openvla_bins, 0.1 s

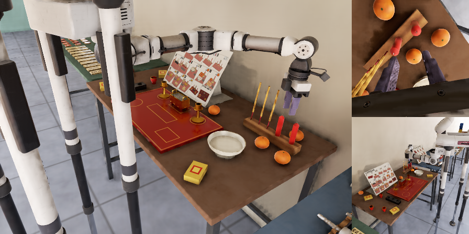R 416 -31 965, -2 86 51, 4 51 -86, 42. Base. Camera 631, 1 -87 -50

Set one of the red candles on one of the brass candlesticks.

133 135 128 127 127 128 96 128 128 128
